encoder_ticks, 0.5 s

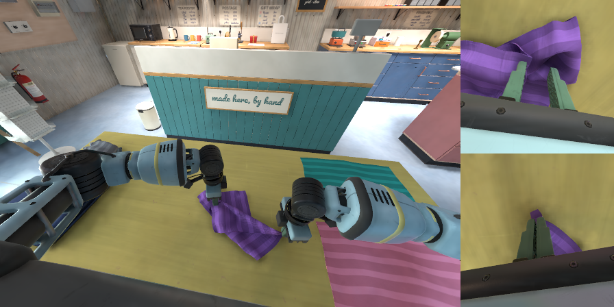R joints 89 38 -89 118 68 -87 -17, 388 -137 842, 0 0 -100, -99 -13 0, 2. L joints 94 29 -91 96 74 -83 -7, 479 117 835, 0 0 -100, 97 26 0, 32. Torso joints 448. Base. Head 9 43. Camera 172 12 1367, 72 11 -68, 15 -99 0
3065,2483,1032,3393,2825,1061,1854,2,3115,2380,1018,3144,2885,1107,1974,32,448,0,0,2048,2145,2536

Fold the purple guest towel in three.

3065,2483,1033,3392,2826,1062,1853,0,3135,2397,1038,3222,2903,1069,2032,32,448,0,0,2048,2145,2536
